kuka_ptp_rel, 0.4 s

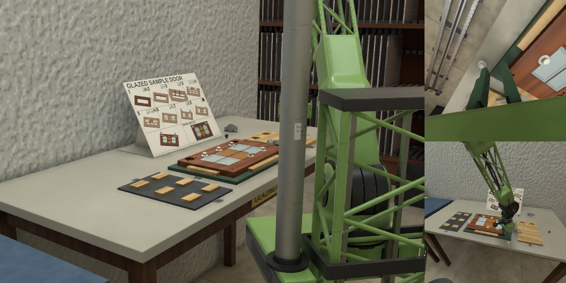R joints 7 30 121 1 29 -13, 705 -78 54, -1 1 -100, -9 100 1, 24. Torso joints 558. Base. Camera -949 508 497, 95 -17 -25, -17 -99 0

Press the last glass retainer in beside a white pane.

PTP_REL {A1 2.55, A2 1.33, A3 -1.49, A4 -0.03, A5 0.18, A6 -2.52}
